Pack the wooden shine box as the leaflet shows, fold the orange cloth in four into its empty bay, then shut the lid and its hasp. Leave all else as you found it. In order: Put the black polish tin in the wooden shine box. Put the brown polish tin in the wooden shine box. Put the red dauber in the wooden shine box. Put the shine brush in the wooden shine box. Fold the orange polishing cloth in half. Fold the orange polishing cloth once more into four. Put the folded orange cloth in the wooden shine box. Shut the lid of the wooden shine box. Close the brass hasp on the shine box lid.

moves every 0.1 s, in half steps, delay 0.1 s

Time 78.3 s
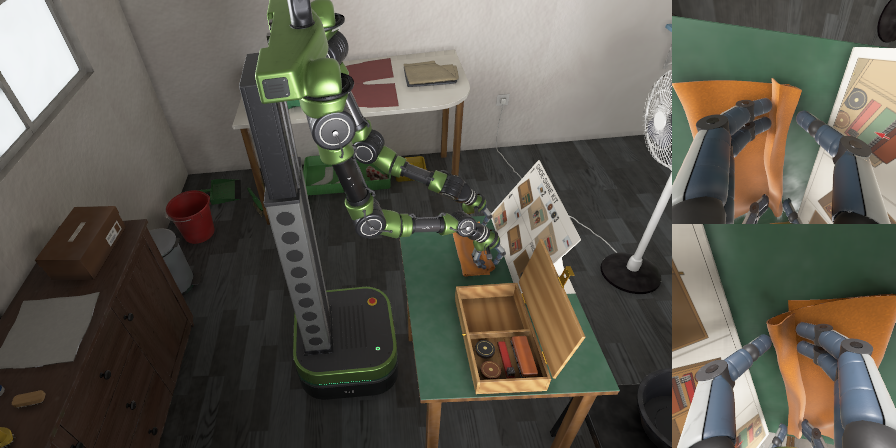C543 R605842547519598500402519500028t500477645i512522646m488522646e497760531 L604842596519598500598481500028t500523646i512478647m488478647e502757626

R522444499t500493500i500511500 L523444500499500496500i500487499
R511422500i500503500m500503500 L512422502t500503500i500496500
R504426501i500499500 L504428501i500501501
R499450502 L499450502
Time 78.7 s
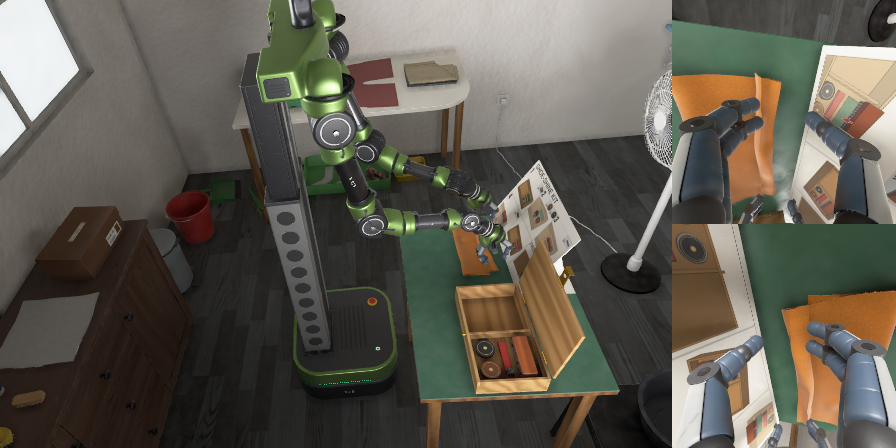C543 R609835547521598500402521500047t500468645i512533647m488532646e498760531 L608835596521598500598479500047t500532646i512466646m488470647e503757626

hold
Li500501500
hold
L498498499
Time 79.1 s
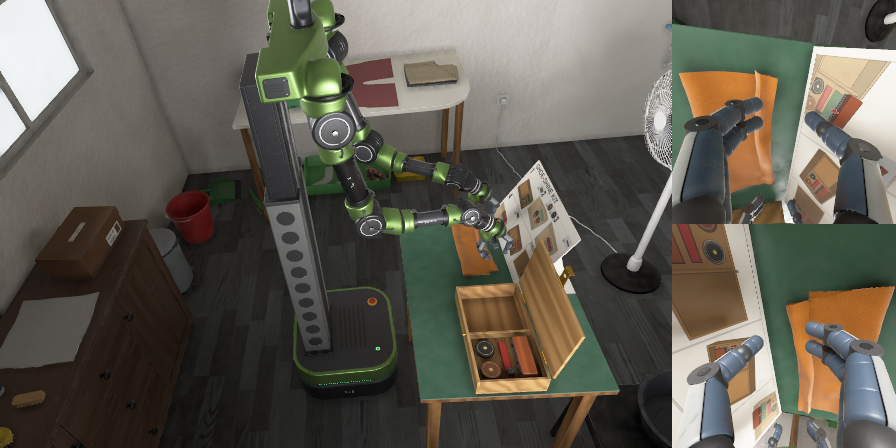C543 R609829547521598500402521500046t500468645i512531647m488531646e497760531 L609829596521598500598479500046t500532646i512469647m488469647e501757627

hold
hold
R496498501
hold
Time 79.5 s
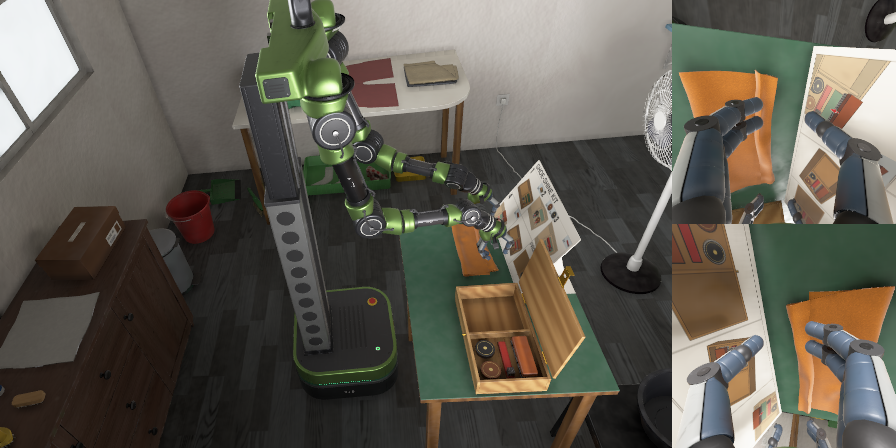C543 R609829547521598500402521500046t500468645i512531647m488531646e497760531 L608829596521598500598479500046t500532646i512469647m488469647e501757627

R497498501
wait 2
R490504503501500504500t500506500i500494500m500494500 L491504497499500502500t500494500i500506500m500506500
R485510507499500508500t500512500i500488500m500488500 L483512494501500504500t500488500i500512500m500512500
R480516510500500511500t500512500i500488500m500488500 L476516489500500506500t500488500i500512500m500512500
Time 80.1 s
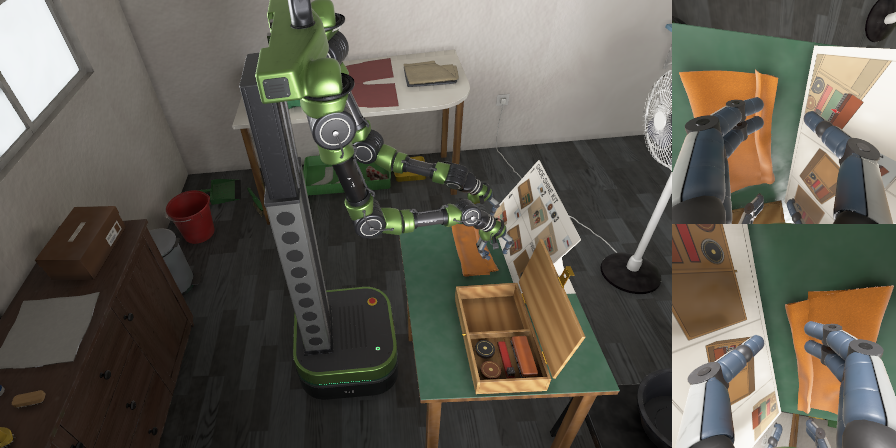C543 R608829547520598500402520500041t500471645i512529647m488529646e496760531 L608830596521598500598479500041t500530646i512471647m488471647e501757627

R477518511500500513500t500511500i500489500m500489500 L474518489499500508500t500489500i500512500m500512500
R477518511500500513500t500504499i500497499m500497499 L474518489499500508500t500496499i500504499m500503499
R477518511500500513500t500503500i500497500m500497500 L474520489500500511500t500497500i500503500m500503500
R477518511500500513500t500503499i500497499m500498499 L475520487501500509500t500496499i500503499m500503499
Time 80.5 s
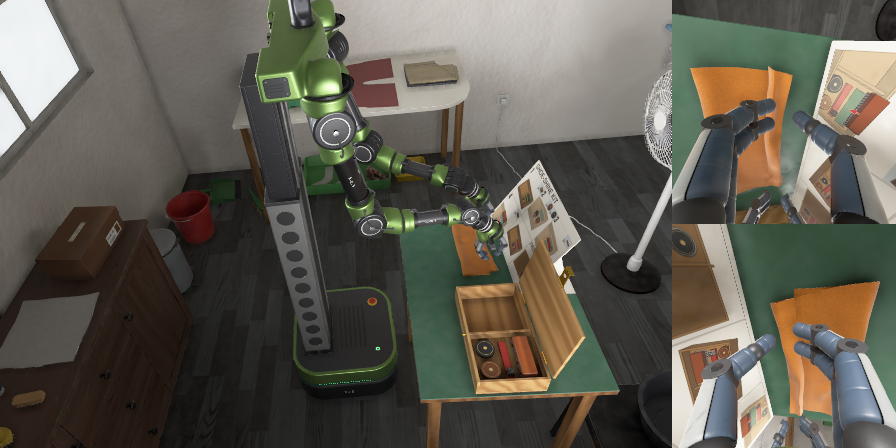C543 R605833549514599500401514500019t500482645i512518646m488518646e497760532 L604833594517599500599483500018t500518645i512483647m488483646e501758627

R477520511502502513500t500508498i500494499m500494499 L475518487501500509500t500492497i500507498m500507498
R477520511502502513500t500501500i500499500m500499500 L473518486499500508500t500498500i500501500m500501500
R477520511502502513500t500504499i500497499m500497499 L474518489499500508500t500495498i500504499m500503499
R482522509500500511500t500497501i500501501m500501501 L480524491t500501501i500499501m500499501
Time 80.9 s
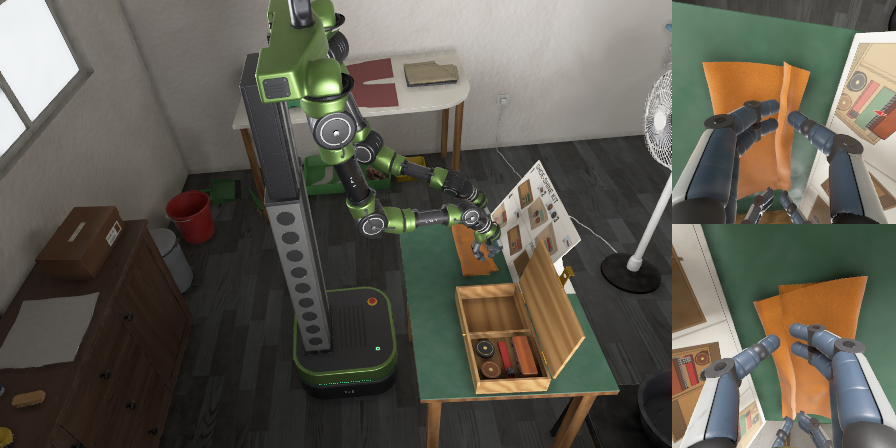C543 R602836551507600500400507501011t500487644i512514646m488515646e498760532 L600836592512599500599488500010t500513644i512486646m488486646e501757626

R490528505t500497501 L487528495t500503501i500499501m500499501
R495532502 L494532498499500502500
R497532501t500496501i500503501m500503501 L497530501t500505501i500496500m500497500
R496522501i500503500m500502500 L497522501499500502500i500497500m500497500
